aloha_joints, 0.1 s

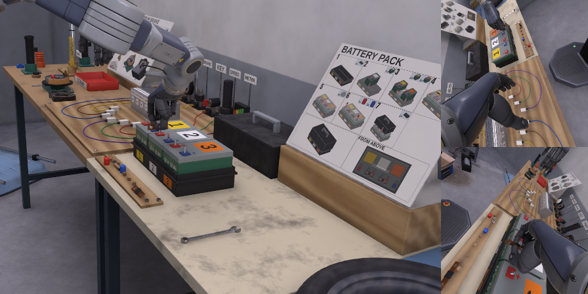R joints 55 71 -108 81 110 -55 -73, 450 -178 131, -2 -1 -100, 6 100 -1, 0, tips 18 41 106, 19 56 108, 6 45 64, -10 41 58, -22 41 52. L joints 68 68 -80 99 85 -88 -47, 420 270 251, -7 25 -97, -25 93 26, 85, tips 15 3 124, 21 -97 125, 4 -97 125, -12 -98 122, -27 -94 107. Torso joints 685. Base. Camera -91 -1344 534, 50 80 -32, 86 -51 6
[1.188, 1.182, -1.391, 1.726, 1.487, -1.534, -0.824, 0.88, 0.015, 0.003, 0.124, 0.021, -0.097, 0.125, 0.004, -0.097, 0.125, -0.012, -0.098, 0.122, -0.027, -0.094, 0.107, 0.964, 1.243, -1.879, 1.413, 1.928, -0.954, -1.268, 0.00, 0.018, 0.041, 0.106, 0.019, 0.056, 0.108, 0.006, 0.045, 0.064, -0.010, 0.041, 0.058, -0.022, 0.041, 0.052, 0.685, 0.000, 0.000, 0.000]

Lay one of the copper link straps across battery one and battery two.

[1.188, 1.182, -1.390, 1.725, 1.488, -1.534, -0.824, 0.89, 0.015, 0.003, 0.124, 0.021, -0.097, 0.125, 0.004, -0.097, 0.125, -0.012, -0.098, 0.122, -0.028, -0.097, 0.106, 0.957, 1.294, -1.943, 1.474, 1.826, -0.744, -0.884, 0.00, 0.018, 0.044, 0.104, 0.019, 0.054, 0.106, 0.006, 0.044, 0.065, -0.010, 0.041, 0.058, -0.021, 0.041, 0.052, 0.685, 0.000, 0.000, 0.000]
